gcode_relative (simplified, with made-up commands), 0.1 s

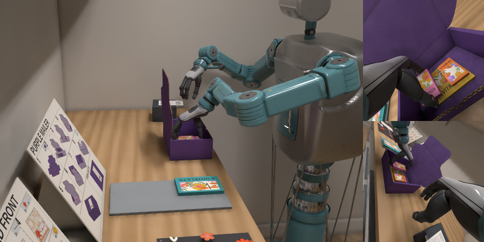R 449 -318 143, 16 14 -98, 73 65 21, 46, tips 15 16 124, 21 77 126, 4 77 125. L 502 -42 55, 2 0 -100, -100 1 -2, 81, tips 15 2 125, 21 -95 127, 4 -92 125. Base. Camera 763 1418 627, -15 -93 -32, -99 15 2

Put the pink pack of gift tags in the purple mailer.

T2 G91 G1 X0.0 Y-0.4 Z-5.8 A0.0 B0.0 C0.0 S66.1
